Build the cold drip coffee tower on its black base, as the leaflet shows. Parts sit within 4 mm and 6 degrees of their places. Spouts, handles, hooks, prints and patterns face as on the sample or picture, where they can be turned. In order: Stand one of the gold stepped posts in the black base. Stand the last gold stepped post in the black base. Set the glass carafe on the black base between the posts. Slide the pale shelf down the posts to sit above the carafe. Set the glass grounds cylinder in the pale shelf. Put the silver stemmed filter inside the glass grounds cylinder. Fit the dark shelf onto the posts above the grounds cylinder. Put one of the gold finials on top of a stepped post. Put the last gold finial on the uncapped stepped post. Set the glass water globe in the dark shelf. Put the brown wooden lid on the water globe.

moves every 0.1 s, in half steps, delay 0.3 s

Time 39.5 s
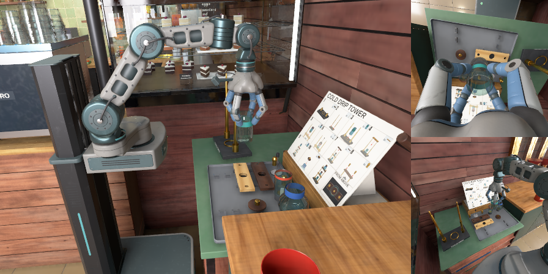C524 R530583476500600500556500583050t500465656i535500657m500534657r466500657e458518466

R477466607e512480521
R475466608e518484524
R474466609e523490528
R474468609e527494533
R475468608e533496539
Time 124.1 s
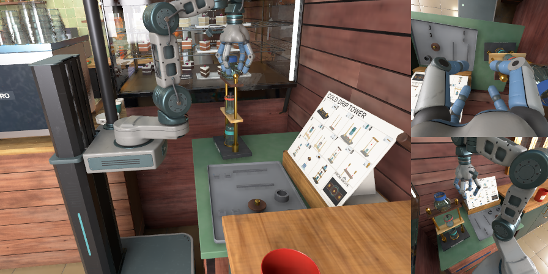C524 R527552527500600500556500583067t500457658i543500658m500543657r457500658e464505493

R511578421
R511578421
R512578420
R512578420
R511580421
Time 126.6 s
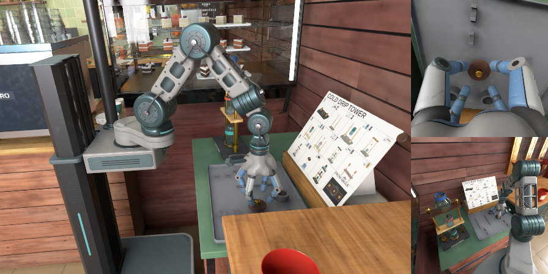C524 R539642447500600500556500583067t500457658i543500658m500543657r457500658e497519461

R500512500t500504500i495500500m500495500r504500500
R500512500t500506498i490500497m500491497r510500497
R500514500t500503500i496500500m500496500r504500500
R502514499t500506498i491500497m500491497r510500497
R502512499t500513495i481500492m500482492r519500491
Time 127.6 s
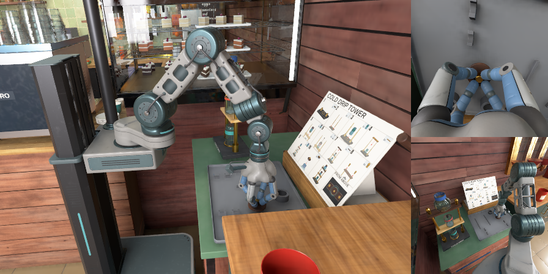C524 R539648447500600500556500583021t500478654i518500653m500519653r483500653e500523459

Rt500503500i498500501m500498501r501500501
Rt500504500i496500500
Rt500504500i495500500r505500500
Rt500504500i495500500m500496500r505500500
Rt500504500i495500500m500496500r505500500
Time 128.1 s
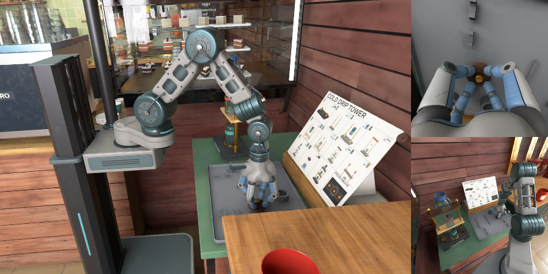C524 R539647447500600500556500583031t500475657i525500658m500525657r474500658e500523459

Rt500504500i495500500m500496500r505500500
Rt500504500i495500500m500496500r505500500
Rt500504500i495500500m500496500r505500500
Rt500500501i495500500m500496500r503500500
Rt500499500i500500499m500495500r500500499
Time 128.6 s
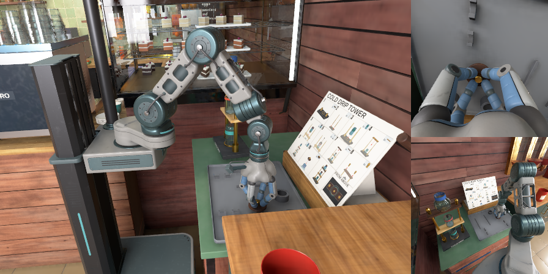C524 R539647447500600500556500583019t500480657i519500657m500519657r481500657e500523459

Rt500502500i498500499m500499500r503500499
Rt500506497i492500496m500494497r509500496
Rt500510495i486500493m500489493r515500493
Rt500511494i484500491m500486491r517500491
R499490503t500510495i485500492m500486492
R499472507r516500492
R497448520m500487493
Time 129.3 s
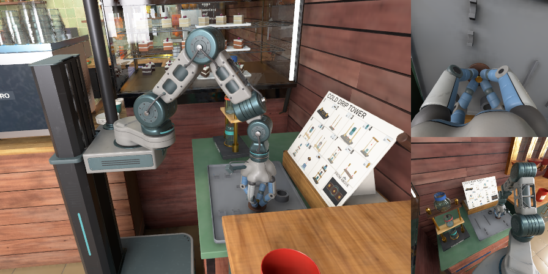C524 R539647447500600500556500583012t500483657i515500657m500515657r484500658e500523459

R495426540
R491412558
R487408567
R483408569
R482408570
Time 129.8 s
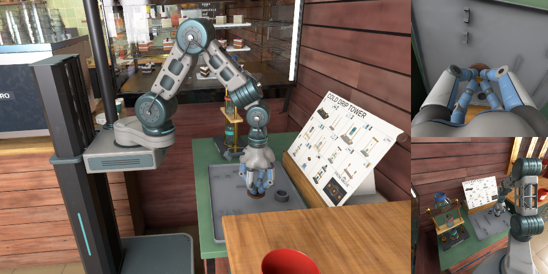C524 R538635453501600500556500583012t500484657i514500657m500514657r484500657e494517464

R479406569
R478404567e426484523
R476404564
R473402559
R472400557
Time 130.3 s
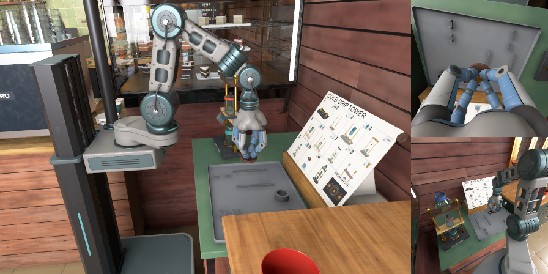C524 R534613469501600500556500583012t500484657i514500657m500514657r484500657e475506476

R471400555
R470400553
R471400555
R471400560
R473402563
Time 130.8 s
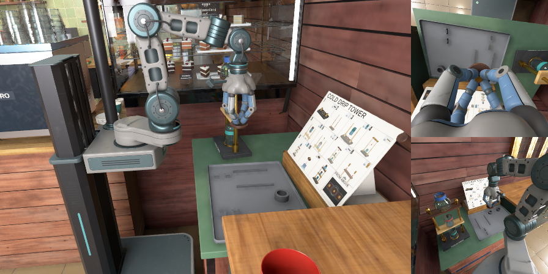C524 R527587484501600500556500583012t500484657i514500657m500514657r484500657e456505479

R476406568
R481410573
R485416579
R491424590
R498434599
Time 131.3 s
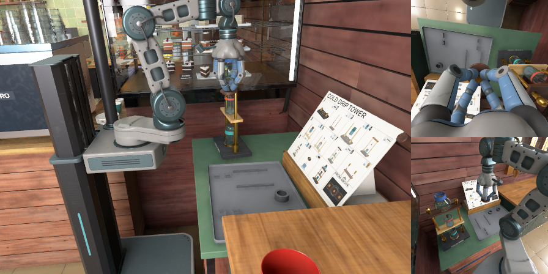C524 R519562500501600500556499583012t500484657i514500657m500514657r484500657e450507481

R503442604
R508450608
R514458611
R518466614
R521474616i486499493r516499491
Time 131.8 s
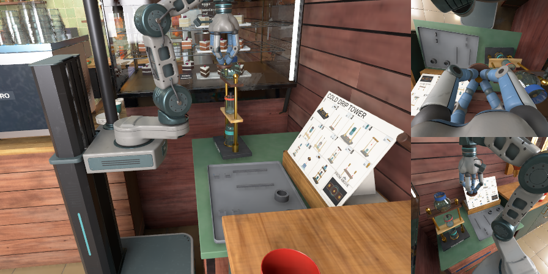C524 R517543523501600500556500583012t500484657i514500657m500514657r484500657e459506491

R527484613i486499493r516499491
R530494607i486499493r516499491
R527506586i486499493r516499492
R520516553
R513516523i486499493r516499492
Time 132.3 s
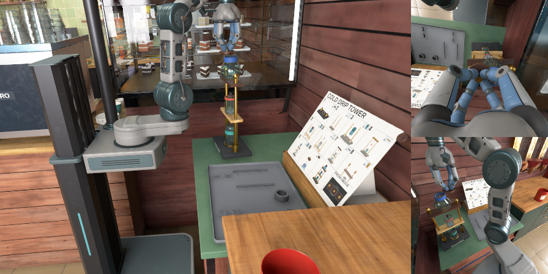C524 R522534555500600500556500583012t500484657i515500657m500514657r484500657e474505512

R507508508i486499493r516499492
Ri486499493m499487493r516499492
Ri486499493m499487493r516499492
R499500498i486499493m499487493r516499492
Ri486499493m499487493r516499492
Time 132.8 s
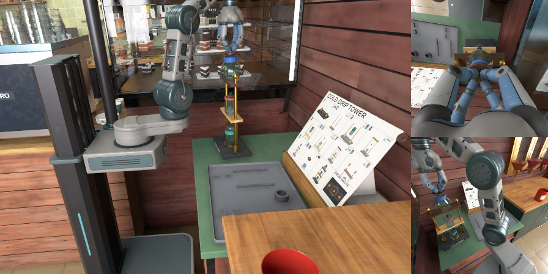C524 R526537565500600500556500583012t500484657i515500657m500514657r484500657e480507522

Ri486498493m499487493r516498492
Ri486498493m499487493r516498491
R502502499i486498493m499487493r516498491
R502506499i486498493m499487493r516498491
R500510500i486498493m499487493r516498492
R500512500i486498493m499487493r516498492
R500512500i486498493m499487493r516498492
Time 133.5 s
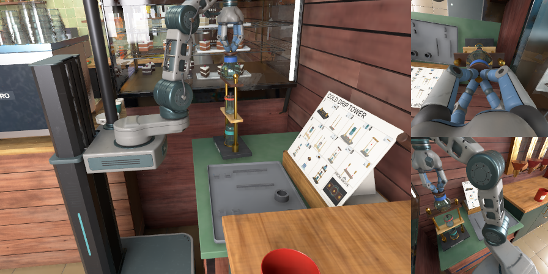C524 R526537565500600500556500583012t500484657i515500657m500514657r484500657e480507522

R500512500i486498493m499487493r516498491
Ri486498493m499487493r516498491
R499502498i486498493m499487493r516498491
Ri486498493m499487493r516498492
Ri486498493m499487493r516498492
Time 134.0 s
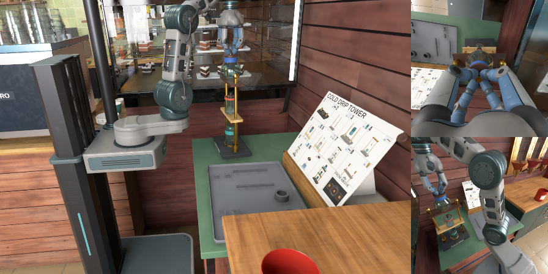C524 R526540565500600500556500583012t500484657i515500657m500514657r484500657e479507520

Ri486498493m499487493r516498492
Rt500505498i493499497m500493497r508499496
R500498500t500501500i501500500m500499500r500500499
Rt500498500i502500500m500502500r498500500
R500496500t500496500i504500500m500504500r496500500
R500490500t500489500i512500500m500511500r490500500
R499480498t500480500i520500500m500521500r480500500
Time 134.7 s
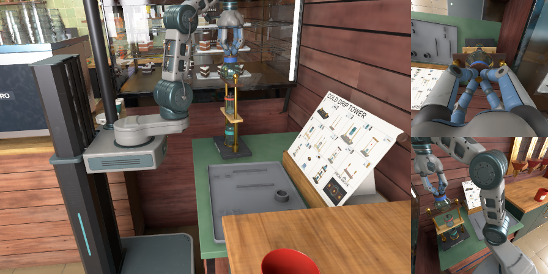C524 R526540565500600500556500583013t500483657i515500657m500515657r483500657e479507520

R485474490t500485500m500518500r484500500
R464474477
R441480464
R425490452
R418496447
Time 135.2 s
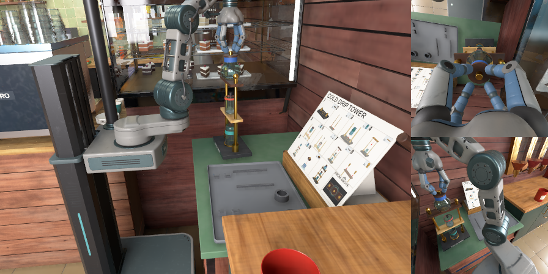C524 R525537564500600500556500583048t500465658i532500658m500532657r467500658e479507521

R420498446
R432500456
R446500466
R466500480e486504471
R485500490
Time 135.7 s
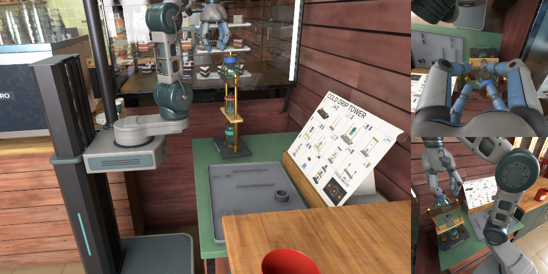C524 R506534552501600500556499583054t500463657i537500657m500537657r463500658e464505506

R498500497
hold
hold
hold
hold
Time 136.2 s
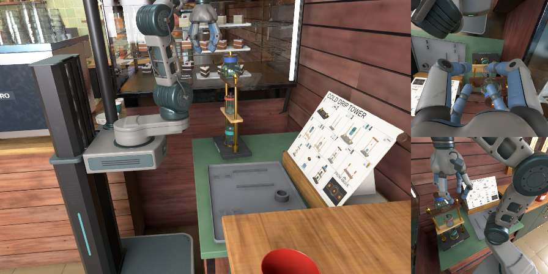C524 R499534547501600500556499583055t500463657i537500657m500537657r463500658e460506499

hold
hold
hold
hold
hold
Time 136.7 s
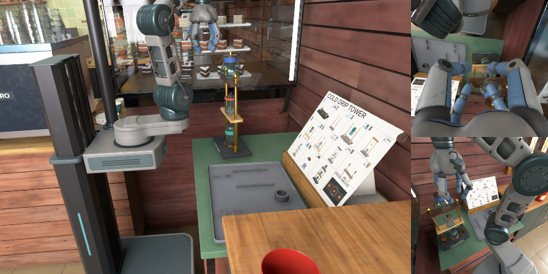C524 R499534547500600500556500583055t500463657i537500657m500537657r463500658e460506499

hold
hold
hold
hold
hold
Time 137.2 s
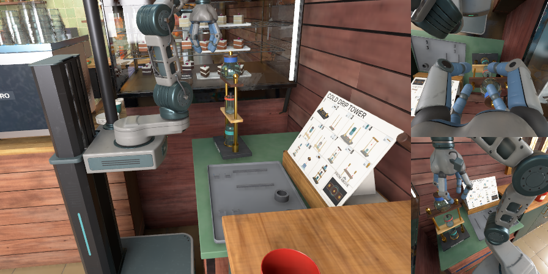C524 R499534547500600500556500583055t500463657i537500657m500537657r463500658e460506499

done
